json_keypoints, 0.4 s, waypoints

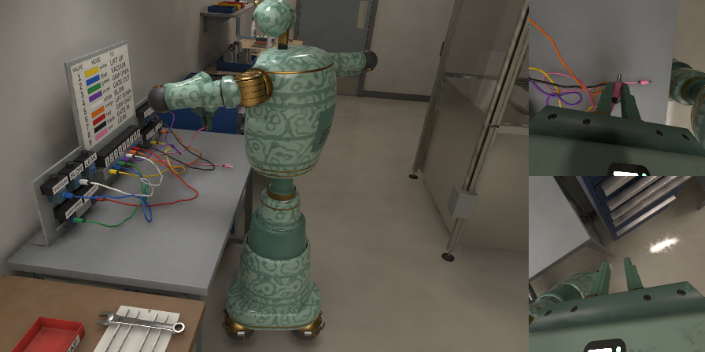R 190 -482 152, 49 -1 -87, 0 -100 1, 26. L 372 16 177, 2 -20 -98, -100 -4 -1, 16. Base. Camera -583 1381 827, 38 -79 -47, -89 -46 5
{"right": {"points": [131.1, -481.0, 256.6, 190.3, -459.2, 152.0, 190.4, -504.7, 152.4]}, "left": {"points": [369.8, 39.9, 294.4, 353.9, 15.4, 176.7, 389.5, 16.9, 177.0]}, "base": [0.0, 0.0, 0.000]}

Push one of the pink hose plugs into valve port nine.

{"right": {"points": [131.1, -481.2, 256.5, 190.3, -459.4, 151.9, 190.3, -505.0, 152.4]}, "left": {"points": [413.3, 83.9, 296.8, 423.6, 60.0, 179.3, 438.2, 73.8, 179.5]}, "base": [0.0, -0.2, -0.001]}
